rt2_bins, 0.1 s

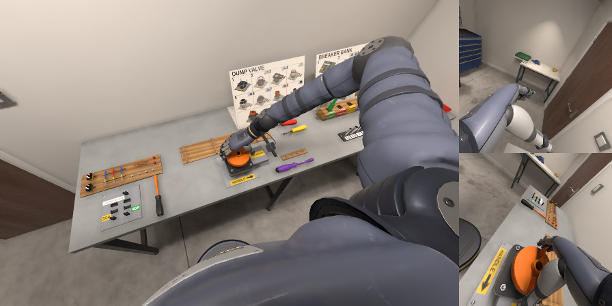R 468 -210 973, 0 0 -100, 21 98 0, 96, tips 16 -18 119, 21 112 120, 4 113 122, -13 113 119, -28 110 98. L 399 405 1463, 74 40 -54, 48 -88 0, 96, tips 15 12 123, 21 -106 124, 4 -106 125, -13 -107 122, -28 -104 102. Base. Head -22 57. Camera 115 -26 1613, 50 -21 -84, -38 -92 0

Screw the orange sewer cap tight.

0 128 128 128 128 128 170 0 128 128 128 128 128 128 128 128 128 128 128 128 128 128 128 128 128 128 128 128 128 0 128 128 128 128 128 128 128 128 128 128 128 128 128 128 128 128 128 128 128 128
